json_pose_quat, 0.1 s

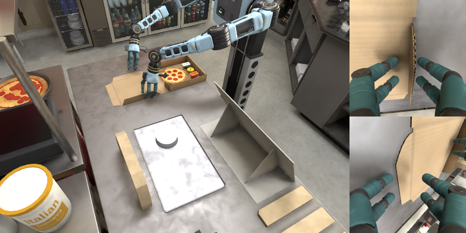R 654 -156 40, 39 61 -69, 2 74 67, 46, tips 19 -31 131, 19 31 131, -19 31 131, -19 -31 131. L 663 103 29, 34 7 -94, 3 100 8, 30, tips 19 23 131, 19 -23 131, -19 -23 131, -19 23 131. Base. Camera 945 963 811, -31 -60 -73, -89 46 0
{"right": {"position": [0.654, -0.156, 0.040], "rotation": [0.181, 0.081, 0.916, 0.348], "gripper": 0.046, "thumb": [0.019, -0.031, 0.131], "index": [0.019, 0.031, 0.131], "middle": [-0.019, 0.031, 0.131], "ring": [-0.019, -0.031, 0.131]}, "left": {"position": [0.663, 0.103, 0.029], "rotation": [0.172, 0.022, 0.984, 0.038], "gripper": 0.030, "thumb": [0.019, 0.023, 0.131], "index": [0.019, -0.023, 0.131], "middle": [-0.019, -0.023, 0.131], "ring": [-0.019, 0.023, 0.131]}, "base": [0.000, 0.000, 0.000]}

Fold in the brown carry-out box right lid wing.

{"right": {"position": [0.654, -0.155, 0.040], "rotation": [0.182, 0.082, 0.916, 0.348], "gripper": 0.047, "thumb": [0.019, -0.032, 0.131]}, "left": {"rotation": [0.171, 0.022, 0.984, 0.038]}}
